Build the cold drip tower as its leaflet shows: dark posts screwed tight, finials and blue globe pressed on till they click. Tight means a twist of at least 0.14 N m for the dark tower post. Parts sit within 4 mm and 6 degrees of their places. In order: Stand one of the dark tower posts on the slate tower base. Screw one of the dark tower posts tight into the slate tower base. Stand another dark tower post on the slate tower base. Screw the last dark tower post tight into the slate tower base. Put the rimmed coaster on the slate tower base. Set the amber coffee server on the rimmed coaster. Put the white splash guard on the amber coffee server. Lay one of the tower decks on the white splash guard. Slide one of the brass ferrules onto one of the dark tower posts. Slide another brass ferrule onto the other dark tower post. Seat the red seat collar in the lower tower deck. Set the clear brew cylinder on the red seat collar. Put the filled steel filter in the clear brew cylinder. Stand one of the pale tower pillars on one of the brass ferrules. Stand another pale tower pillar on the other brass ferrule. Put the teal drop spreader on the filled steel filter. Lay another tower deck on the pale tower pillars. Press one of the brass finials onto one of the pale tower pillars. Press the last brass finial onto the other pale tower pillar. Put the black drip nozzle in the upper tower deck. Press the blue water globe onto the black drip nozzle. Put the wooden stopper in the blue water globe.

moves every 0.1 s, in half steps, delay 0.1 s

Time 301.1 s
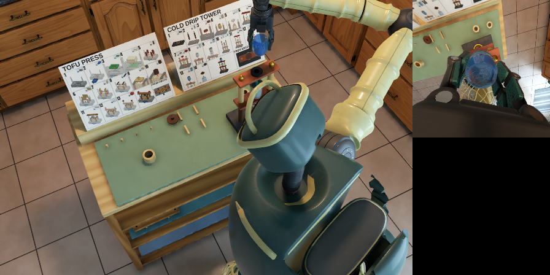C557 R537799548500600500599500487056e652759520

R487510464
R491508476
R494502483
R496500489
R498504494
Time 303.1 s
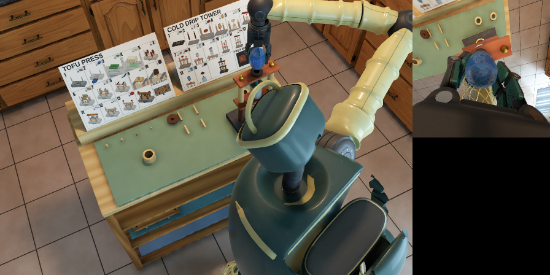C557 R535809541500600500599500487056e653761520

R499514498
R500510500
R499508498
R499510498
R499510498
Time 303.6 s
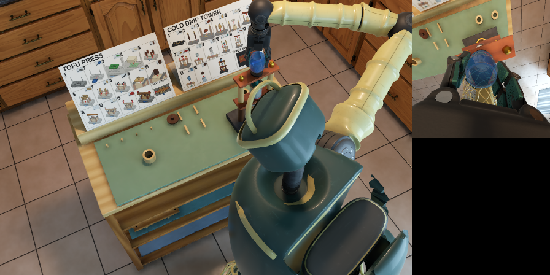C557 R535812541499600500599501487056e653763520

R499510498
hold
hold
hold
hold
R499506498
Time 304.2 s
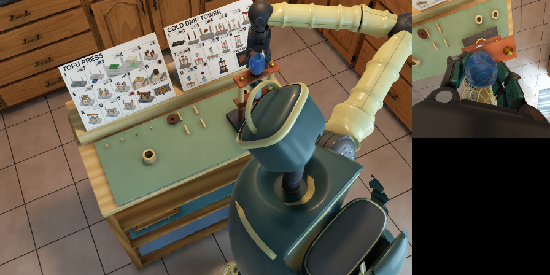C557 R535814540499600500599501487056e654764520

R499514498
R499518498
R497524499
R498524501
hold
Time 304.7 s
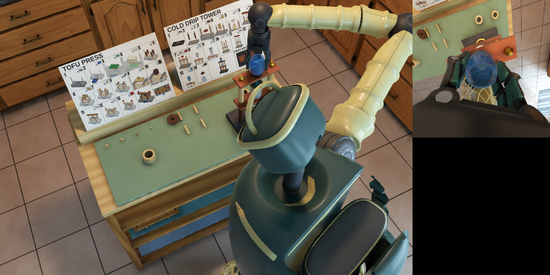C557 R535815540499600500599501487056e653763521

hold
hold
R500512500
R500504500
R500494500
R499488498500500500500
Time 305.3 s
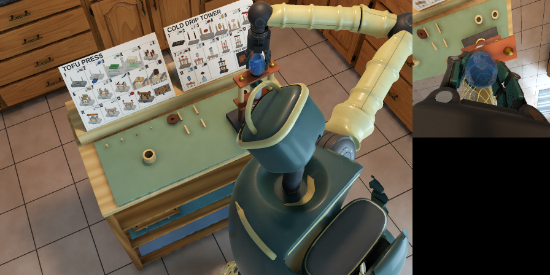C557 R535815540499600500599501487056e653764520

R499484498
R497488499
hold
hold
hold
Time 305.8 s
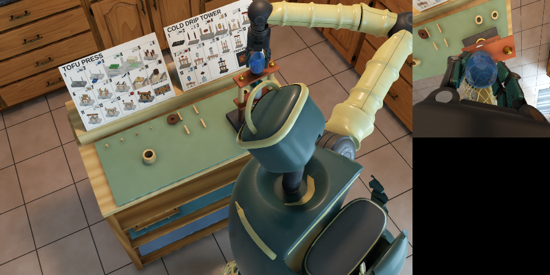C557 R534812541499600500599501487056e653763520

hold
R499502498
R499508498
R499510498
R499508498500500500512
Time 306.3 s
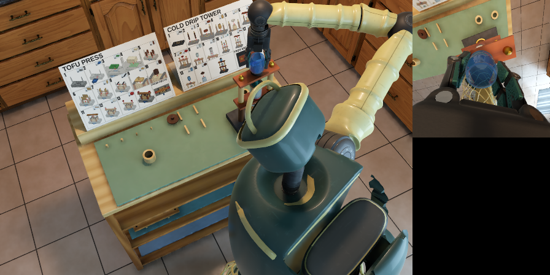C557 R535814541499600500599501487056e653763520

R499504498
hold
R499500498
R499498498
R499484498
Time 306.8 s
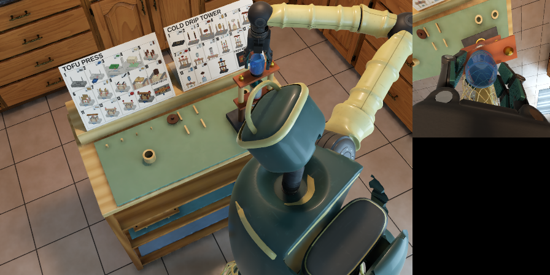C557 R535815540499600500599501487068e653764520

R497466499
R495450498
R491442499500500500497
R481446500500498500500
R468458501500494500495
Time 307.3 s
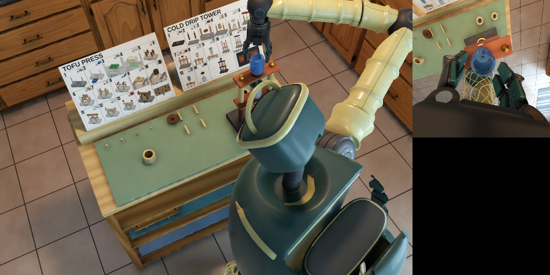C557 R533802541499600500599501487065e651757521

R456476501500492500500
R448492502500492500500e453452517
R448504502500490500497
R448514502500488500493
R437526501500490500500
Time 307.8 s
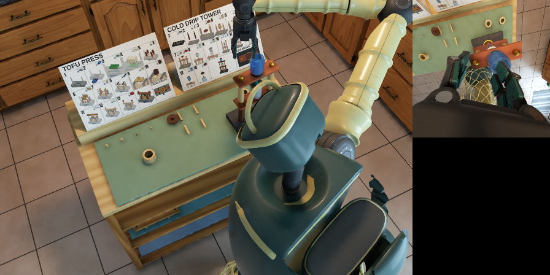C557 R519800541500600500600500496053e638743525

R429536502501490502497
R429546502501488502500
R435554502501488502496
R437564501501488502500
R433572503501490502496
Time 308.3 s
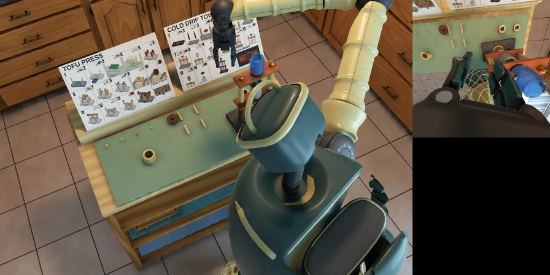C557 R500814542500600500600500507046e618735531

R429578502501488502500
R429580502501488502497
R431578503501488502500
R431578503501488502500
R430576502501488502500
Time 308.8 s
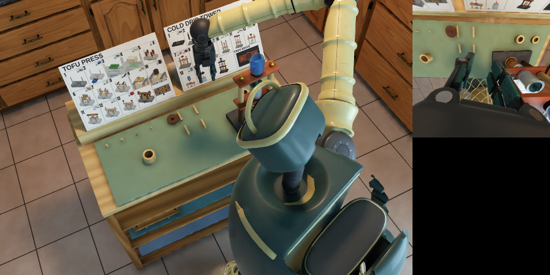C557 R481836543501600499598500519038e593736537

R429578502501488502500
R431578503501488502500
R431578503501488502497
R431576503501488502500
R431578503501488502500
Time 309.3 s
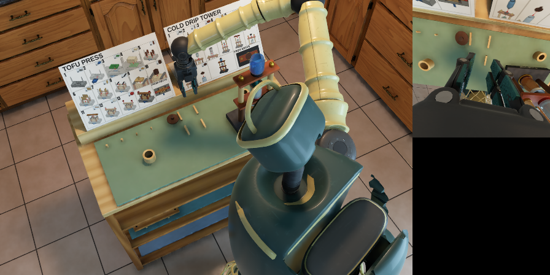C557 R461857543501600499595500530035e568745541

R431578503503488501500
R436576504503488501500
R448570502501490502500
R460562502501494502500
R469554503501496502500
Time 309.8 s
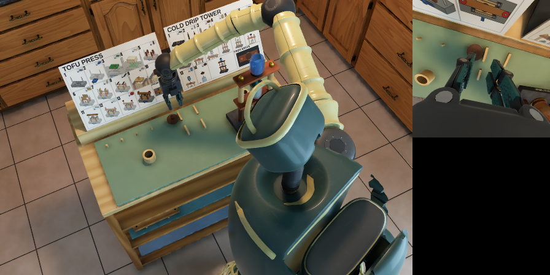C557 R445877544501600499592499539035e547757541

R474544503501496504500
R484534502
R492524501
R497516499500498500500
R500508500
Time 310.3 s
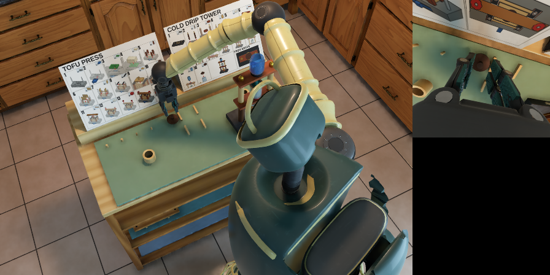C557 R441886544500600499591500541035e542763541

R500504500
R500502500
hold
hold
R501512502
R501526504
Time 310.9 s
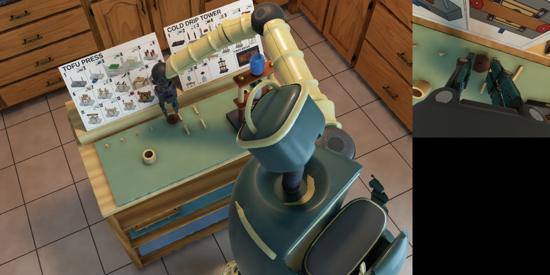C557 R441887544500600499591500542035e541764541

R501534502
R498534501
R500526500
R500516500
R500508500
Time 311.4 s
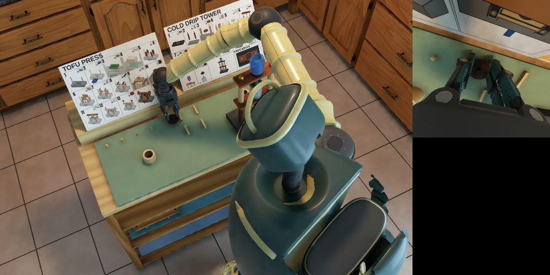C557 R441895545500600499591500542035e539769541

R499504498
hold
hold
R500498500502500499474
hold
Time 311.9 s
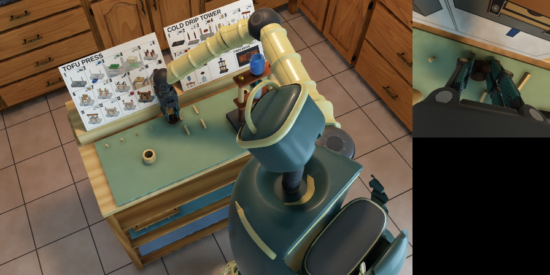C557 R441896545500600499591500542035e539769541

R499500498500500500500
hold
hold
hold
R500484500
R500466500
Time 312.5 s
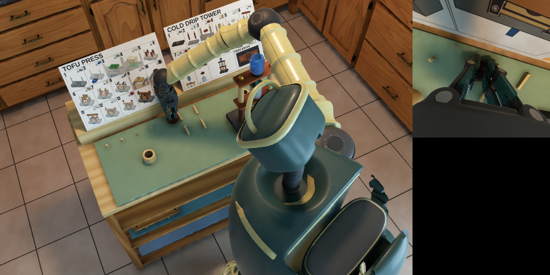C557 R441896545500600500591500542016e539769541

R500444500
R502434499
R504444499
R508468497500502500500
R515474499500504500500
